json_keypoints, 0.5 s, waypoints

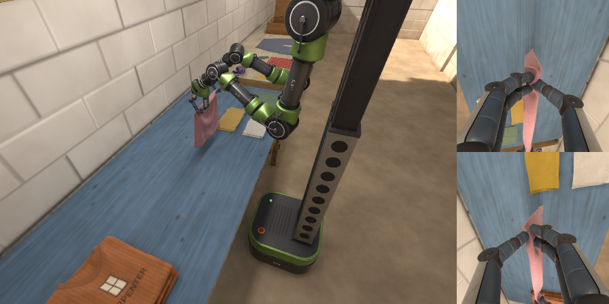R 535 -102 1129, 18 0 -98, -98 0 -18, 0, tips 0 -14 145, 12 3 147, -12 2 147. L 535 123 1129, 19 0 -98, 98 0 19, 0, tips 0 9 145, 12 -8 147, -12 -7 147. Base. Camera 26 976 1725, 29 -69 -67, -93 -37 -2
{"right": {"points": [513.1, -102.1, 1247.0, 544.9, -102.1, 1130.8, 525.3, -102.0, 1127.2], "thumb": [0.0, -14.1, 144.5], "index": [11.5, 3.0, 146.8], "middle": [-11.5, 2.1, 146.7]}, "left": {"points": [512.9, 123.3, 1246.8, 545.1, 123.0, 1130.7, 525.5, 123.1, 1127.0], "thumb": [0.0, 8.9, 144.8], "index": [11.5, -7.5, 146.7], "middle": [-11.5, -6.5, 146.7]}, "base": [0.0, 0.0, 0.000]}

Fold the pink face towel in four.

{"right": {"points": [550.1, -93.4, 1221.0, 586.2, -93.9, 1106.2, 566.7, -93.9, 1101.8], "thumb": [0.0, -4.3, 140.9], "index": [11.5, -5.6, 142.7], "middle": [-11.5, -6.3, 142.7]}, "left": {"points": [551.2, 134.3, 1220.2, 586.9, 134.1, 1105.1, 567.3, 134.2, 1100.8], "thumb": [0.0, -0.1, 141.0], "index": [11.5, 1.2, 143.3], "middle": [-11.5, 1.5, 143.4]}, "base": [0.0, -0.1, 0.000]}
